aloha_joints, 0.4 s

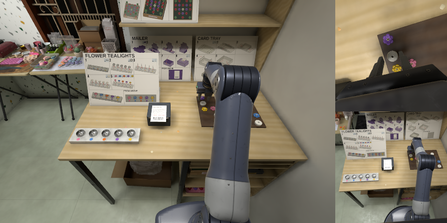R joints 13 53 55 2 58 -8, 682 -139 53, 24 -3 -97, -11 -99 1, 44. Torso joints 424. Base. Head -6 45. Camera 23 144 632, 70 -7 -71, -10 -99 0
[0.228, 0.921, 0.964, 0.027, 1.012, -0.131, 0.40, 0.424, 0.000, 0.000, 0.000, -0.104, 0.787]

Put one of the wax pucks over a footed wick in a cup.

[0.228, 0.924, 0.976, 0.027, 0.997, -0.132, 0.40, 0.424, 0.000, 0.000, 0.000, -0.104, 0.787]
